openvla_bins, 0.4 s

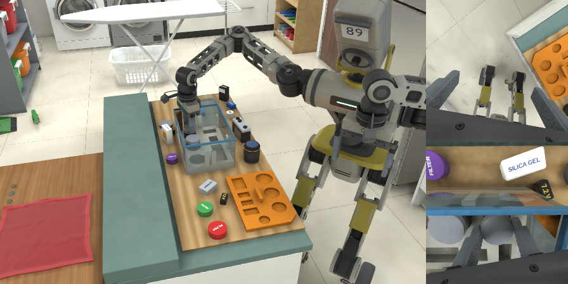R -90 -58 1483, 2 82 57, -43 -50 75, 45. L 362 51 957, 1 83 56, -83 -31 47, 110. Base. Camera 871, -2 -83 -56

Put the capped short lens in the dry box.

128 140 136 128 128 128 73 128 128 128 128 128 128 255 128 128 128
